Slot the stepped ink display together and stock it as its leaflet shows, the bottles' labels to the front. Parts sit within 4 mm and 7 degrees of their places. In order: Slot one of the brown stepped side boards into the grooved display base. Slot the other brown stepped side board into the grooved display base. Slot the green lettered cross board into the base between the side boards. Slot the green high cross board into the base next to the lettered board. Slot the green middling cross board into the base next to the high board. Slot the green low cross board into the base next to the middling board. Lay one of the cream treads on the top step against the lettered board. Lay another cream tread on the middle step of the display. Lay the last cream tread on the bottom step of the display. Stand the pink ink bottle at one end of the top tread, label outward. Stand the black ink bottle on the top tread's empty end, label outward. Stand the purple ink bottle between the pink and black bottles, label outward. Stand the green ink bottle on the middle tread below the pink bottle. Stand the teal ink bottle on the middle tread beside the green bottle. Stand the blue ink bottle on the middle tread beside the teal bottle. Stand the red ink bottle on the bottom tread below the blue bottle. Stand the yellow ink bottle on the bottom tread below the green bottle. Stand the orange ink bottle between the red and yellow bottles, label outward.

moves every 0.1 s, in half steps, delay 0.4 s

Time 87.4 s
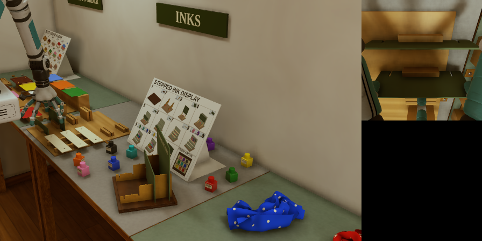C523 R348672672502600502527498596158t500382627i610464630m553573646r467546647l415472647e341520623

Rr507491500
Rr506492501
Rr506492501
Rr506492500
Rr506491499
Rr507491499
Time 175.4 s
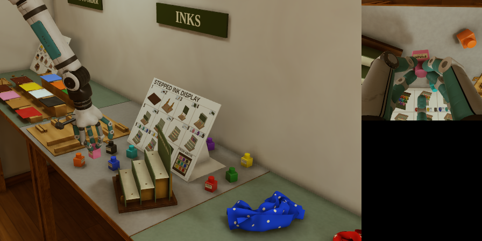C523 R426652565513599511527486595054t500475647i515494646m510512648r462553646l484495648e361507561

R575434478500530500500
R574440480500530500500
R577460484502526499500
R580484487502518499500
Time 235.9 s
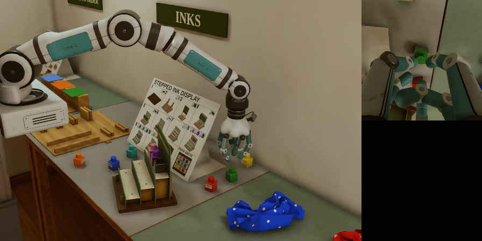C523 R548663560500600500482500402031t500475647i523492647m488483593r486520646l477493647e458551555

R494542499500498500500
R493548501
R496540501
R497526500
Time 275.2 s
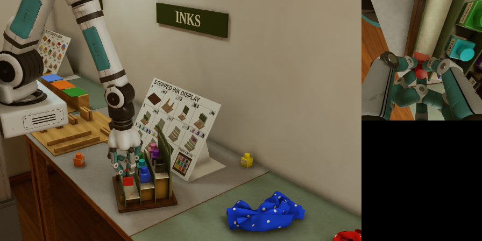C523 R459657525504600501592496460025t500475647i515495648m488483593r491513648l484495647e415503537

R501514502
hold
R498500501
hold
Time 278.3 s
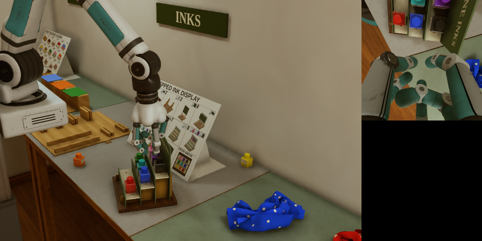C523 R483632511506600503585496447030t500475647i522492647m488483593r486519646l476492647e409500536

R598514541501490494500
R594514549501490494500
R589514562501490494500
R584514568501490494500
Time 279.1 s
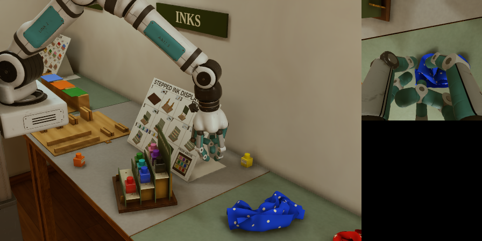C523 R528639519510599505591493459030t500475647i522492647m488483593r486519646l476492647e438521535

R577514572502490496500
R575514570502490496500
R571514571501492494500
R564514572501492494500
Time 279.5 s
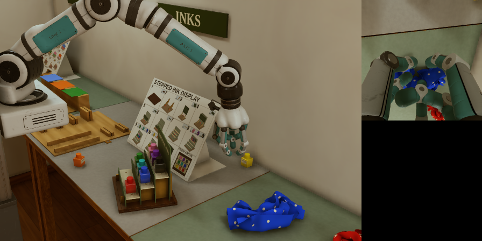C523 R546642535512599505594491466030t500475647i522492647m488483593r486519646l476492647e448532541

R544518573500492497500
R522524575500492497500
R500532572502492496500
R486540568502492496500
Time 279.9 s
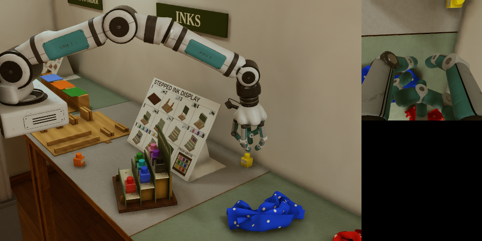C523 R563646551514599507595489472030t500475647i522492647m488483593r486519646l476492647e458550548

R479544566502490496500
R478546562502488496500
R482536548500492497500
R487524534500494497500
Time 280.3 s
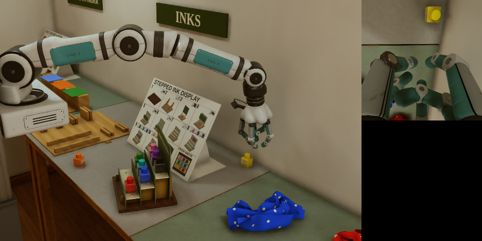C523 R569652567515599508597487478030t500475647i522492647m488483593r486519646l477492647e461562555

R491510515
R495500504
R497498500500500500500
hold
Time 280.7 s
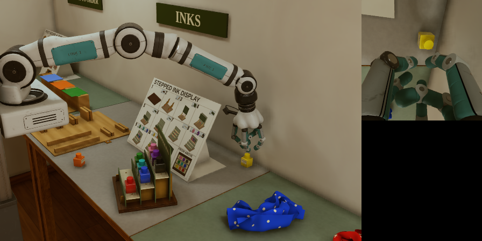C523 R565662580516598510598485485030t500475647i522492647m488483593r486519646l477492647e461562561

R497500500
R498508507500502500500
R498520517
R499534527500504500500
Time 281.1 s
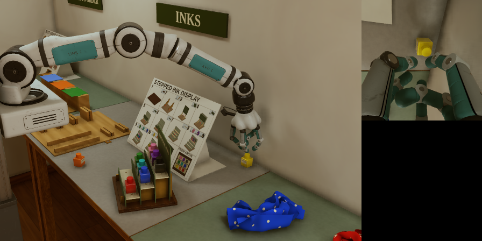C523 R564663582517598510598485487030t500475647i522492647m488483593r486519646l477492647e460562562

R497544528
R498538520
R499526508500502500500
R500512503
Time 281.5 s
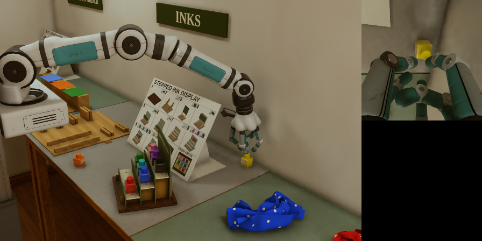C523 R564666584517598510598485486030t500475647i522492647m488483593r486519646l477492647e461564563

hold
R499498498
hold
hold
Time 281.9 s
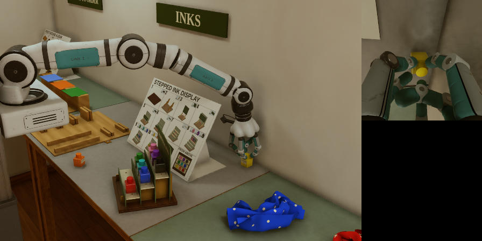C523 R564674588516598509598485484030t500475647i522492647m488483593r486519646l477492647e461572565

hold
hold
hold
R496496498
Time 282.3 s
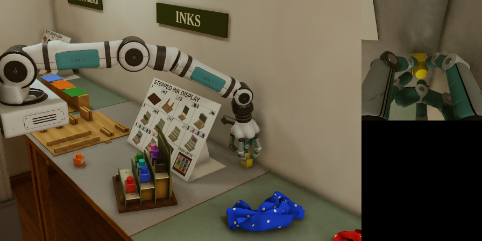C523 R565675588516598509598485483030t500475647i522492647m488483593r486519646l477492647e462574565

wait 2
R497498500
hold
Ri494502500r504495500l506502500
hold
Ri494502500r504495500l506502500
Ri495502499r504495500l504502500
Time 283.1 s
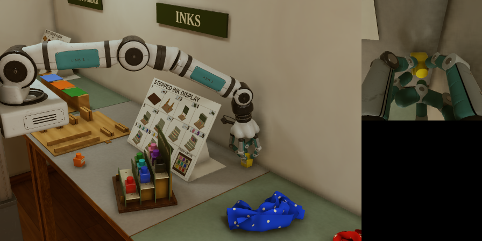C523 R565675588516598509598485483030t500475647i522492647m488483593r486519646l477492647e462573565

Rl503501500
Ri496502499r503496500
Ri493503498r504495498l502501499
Ri491504497r506493497l503501499
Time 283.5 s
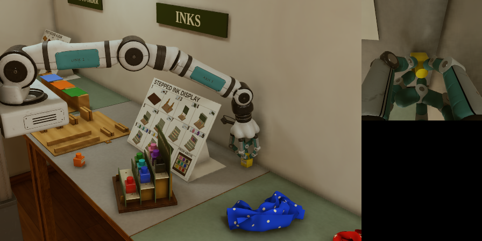C523 R565675588516598509598485483026t500475647i517494647m488483593r489514647l482494647e462573565

Ri490504495r506492495l504501498
Ri489505494r507491494l505502498
Rr507492494l506502497
hold
hold
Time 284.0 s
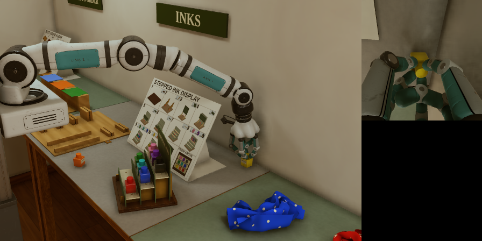C523 R565675588516598509598485483025t500475646i515495648m488483593r491513648l484495647e462573565

hold
R496486498
R493472495
R493456482
R494450471
R497456471
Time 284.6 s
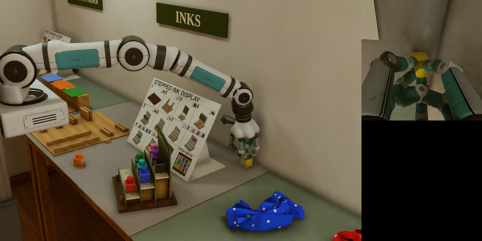C523 R564675588516598509598485484025t500475646i515495648m488483593r491512648l484494647e462573565

R498470478
R498484488
hold
hold
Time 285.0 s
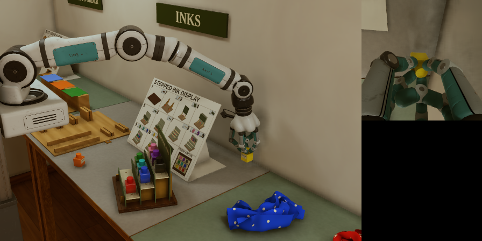C523 R564666584517598509597485484024t500475646i515495648m488483593r491512647l484494647e461565564

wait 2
R501484492
R508468481
R513444466499498498500
R515426455
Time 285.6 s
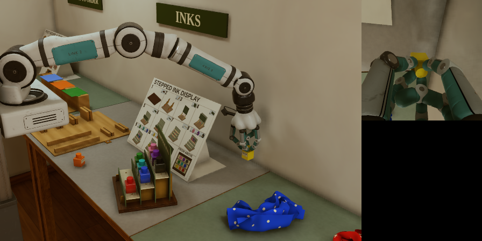C523 R564663582516598509598485483024t500475646i515495648m488483593r491512647l484494647e460562562

R502410449
R482406450500502500500
R457408457500506500500
R435414468501508502500
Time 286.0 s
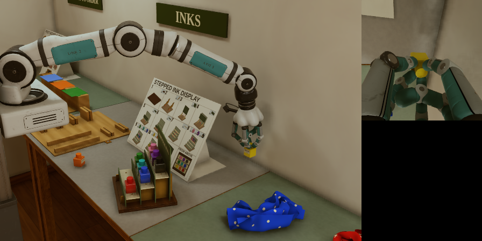C523 R566657578517598509598485484024t500475647i515495648m488483593r491512647l484494647e460560560

R422422474501508502500
R416426476501508502500
R410432481501508502500
R406436489501508502500
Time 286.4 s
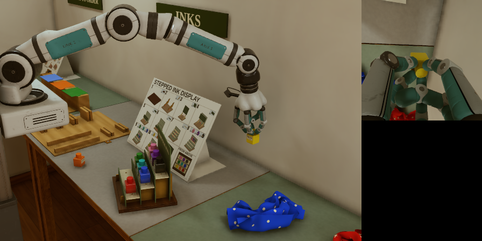C523 R563638567517598509597484483024t500475647i515495648m488483593r491512647l484494647e455544555

R400448501
R399460512498502501500
R404476531
R416490543
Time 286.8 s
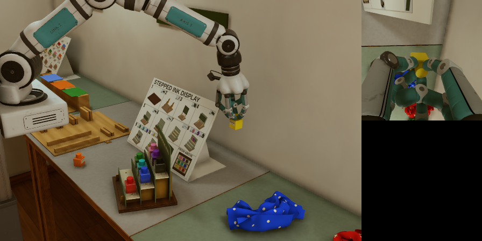C523 R546622562518598509596485476024t500475647i515495648m488483593r491512647l484494647e440521552

R438500538
R462502526
R482500512
hold
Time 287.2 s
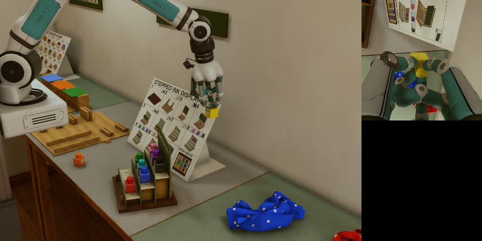C523 R524614565518598508595485474024t500475647i515495648m488483593r491512647l484494647e422506553

hold
hold
hold
B499500500
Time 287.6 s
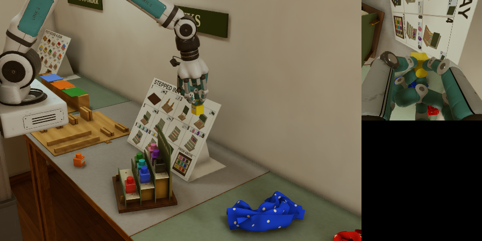C523 R515614571518598508595485474024t500475646i515495648m488483593r491512647l484494647e416503555

R499498498500502500500 B492502500
B478506500
R492496496500500500500 B463511500
R486492496 B452514500
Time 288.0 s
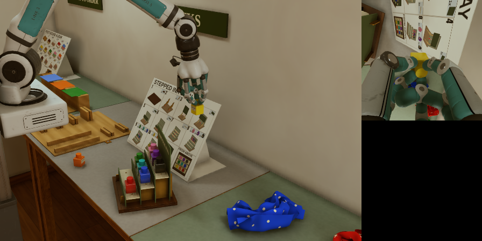C523 R515614571517598508595485474024t500475646i515495648m488483593r491512647l484494647e416503555

B447515500
B448514500
B455513500
B466510500
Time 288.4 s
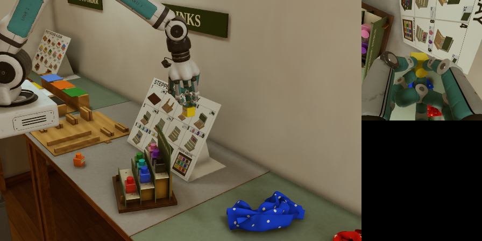C523 R504614567517598508595486474024t500475647i515495648m488483593r491512647l484494647e407502552

B481505500
hold
hold
hold
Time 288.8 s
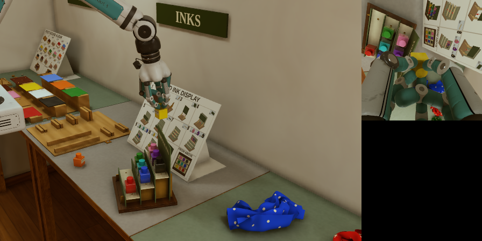C523 R482614559517598508595485474024t500475647i515495648m488483593r491512647l484494647e386503544

hold
hold
hold
hold
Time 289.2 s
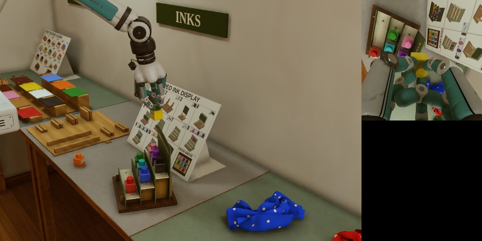C523 R481614559517598508595486474024t500475647i515495648m488483593r491512647l484494647e382503542

hold
R488504494500504500500
R474512490500508500500
R456522484500512500500
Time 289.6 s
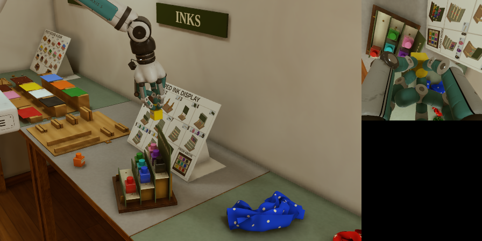C523 R480614558517598508595485474024t500475646i515495648m488483593r491512647l484494647e382502542

R440534480501518502500
R426544475501522502500
R422552474500524500500
R427560474500522500500
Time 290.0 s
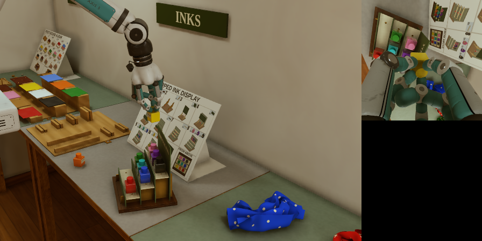C523 R477616557517598507594486470024t500475646i515495648m488483593r491512647l484494647e380502542

R438570478501520502500
R452582482501514502500
R467588488500510500500
R482586494
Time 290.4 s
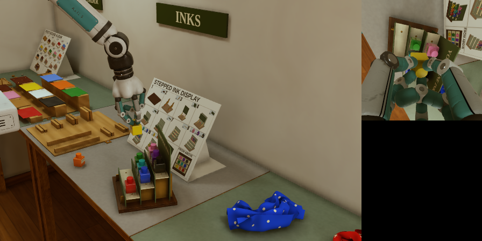C523 R462627552518598505588486455024t500475646i515495648m488483593r491512647l484494647e374499541

R492578496500502500500
R496558498
R499534498
R499514498
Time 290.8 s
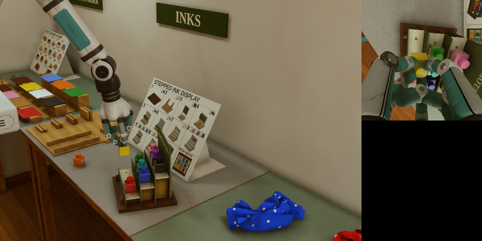C523 R453645549518598504583487446024t500475646i515495648m488483593r491512647l484494647e379501541

hold
hold
R501506502
R504516502
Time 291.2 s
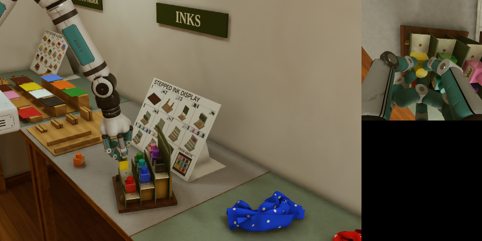C523 R452656549518598504583487446024t500475647i515495648m488483593r491512647l484494647e389507542

R507524502
R507528502500502500500
R503524500
R502516499500500500500
hold
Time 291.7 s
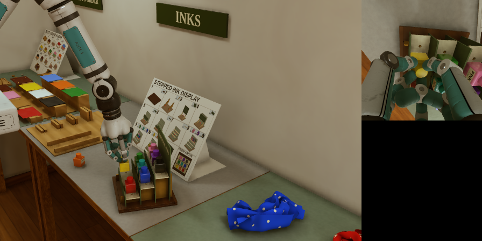C523 R453658549518598504583487446024t500475647i515495648m488483593r491512647l484494647e391509542

R499500498
hold
hold
hold
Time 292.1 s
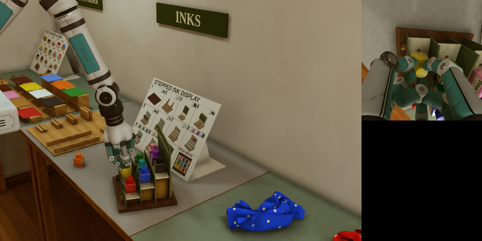C523 R454663549518598503583487445024t500475647i515495648m488483593r491512647l484494647e396512543

hold
hold
R499500498
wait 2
Ri506498500r496505500l494498500
hold
Ri506498500r496505500l494498500
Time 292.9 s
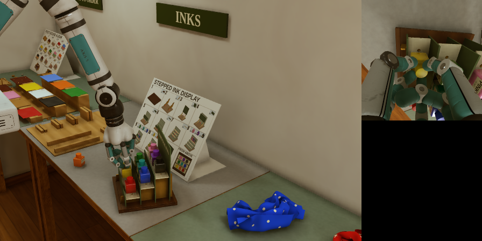C523 R454664549518598503583487445024t500475646i515495648m488483593r491512647l484494647e396512543

R497500500i506498500r496505500l495498500
Ri503499499l497499500
Rr499502500l499500500
R499498498r500501500
hold
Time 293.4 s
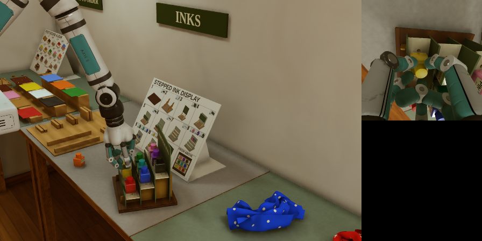C523 R454664549518598503583487445028t500475647i521493648m488483593r487517647l479493647e396512543

hold
R496484498
R493468498
R487460500498494501500
R481460502498486501500
R478474511496474501500
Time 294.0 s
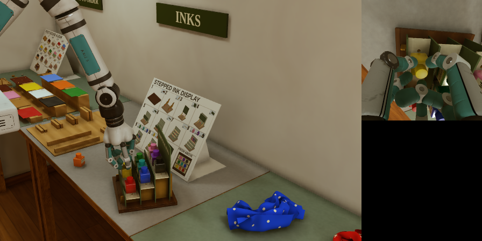C523 R454664549517598503583487445030t500475647i523492647m488483593r486519647l477492646e396512543

R473492517494460502500
R465502526491444505500
R457504533490430503500
R452506536490420503500
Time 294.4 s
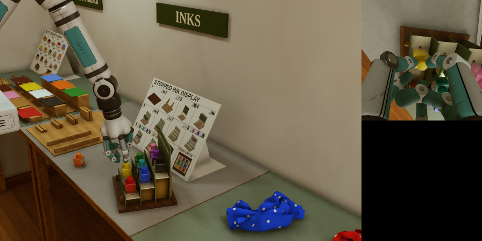C523 R452657549517599503585487449030t500475647i523492647m488483593r486519647l477492646e390508542

R448508537489416506500
R449506539492416506500
R449506539492416506500
R449506539494414505500
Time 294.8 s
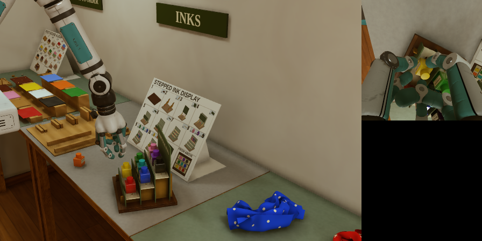C523 R446656554514599503597487481030t500475647i523492647m488483593r486519647l477492646e387506545

R448506537497414505500
R451504538497414505500
R449506539498414507500
R449506539499414506500
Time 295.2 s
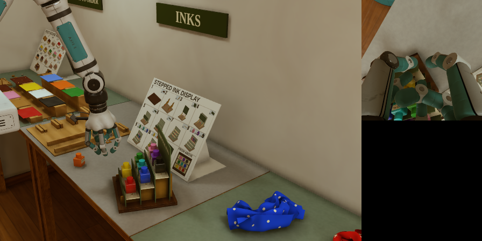C523 R433658564508600503586492550030t500475647i523492647m488483593r486519647l477492646e385505550

R448506537499416506500
R448506537502416506500
R449506536504414507500
R453506534505418506500
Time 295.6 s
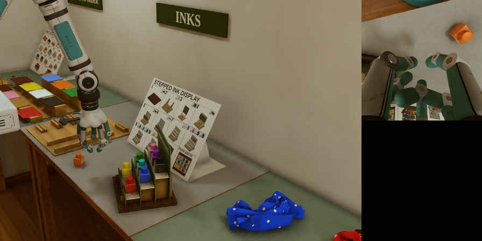C523 R422660572502600502538497592030t500475647i523492647m488483593r486519647l477492646e382505555

R458506531505428506500
R469504522504446505500
R480500514504466502500
R488500504503482500500
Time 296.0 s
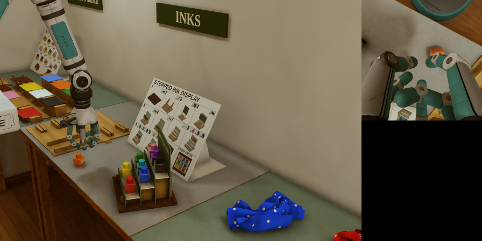C523 R411662581496600502475497597030t500475647i523492647m488483593r486519647l477492646e380505560

hold
hold
R500498497
hold
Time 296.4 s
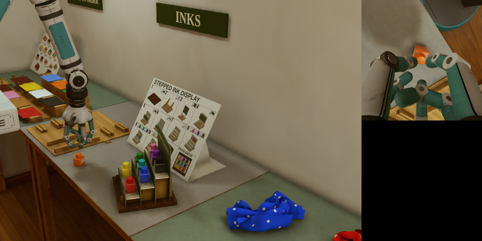C523 R404663587492600502438493578030t500475647i523492647m488483593r486519647l477492646e379505564

hold
R500498497
R502498496
hold
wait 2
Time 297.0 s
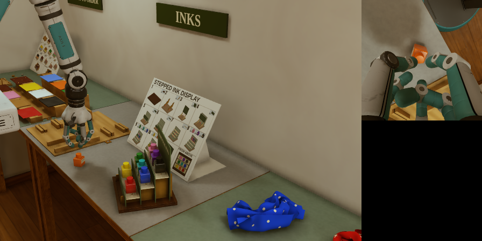C523 R403663587492600502436493577030t500475647i523492647m488483593r486519647l477492646e378505564

R499510498500502500500
R499526498
R500542500500502500500
R500548500
R499542498500502500500
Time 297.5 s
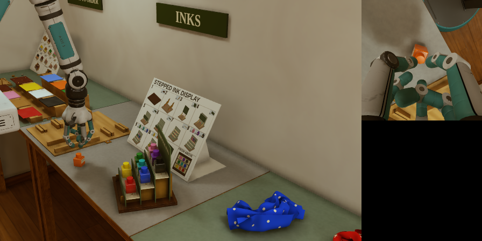C523 R404663587492600502436493577030t500475647i523492647m488483593r486519647l477492646e379505564

R497528497
R497514497
hold
hold
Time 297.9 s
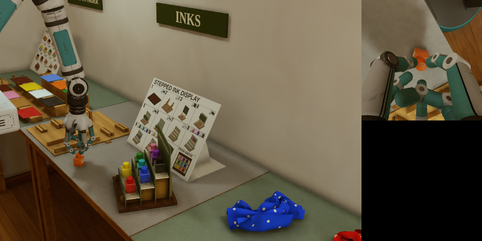C523 R404671587492600502437493578030t500475647i523492647m488483593r486519647l477492646e385511569

hold
Ri494502500r504495500l506502500
hold
Ri494502500r504495500l506502500
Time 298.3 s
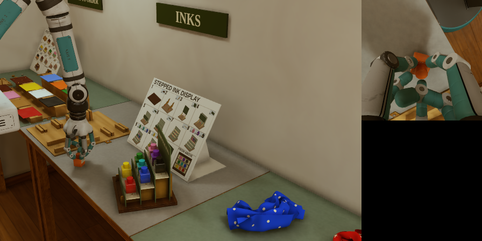C523 R403675587492600502438493578030t500475647i523492647m488483593r486519647l477492646e388514571

Ri494502499r504495499
Rl502501500
Ri496502499r502496499
Ri494503498r503495498l503502499
Ri493503498r505493498l504502499
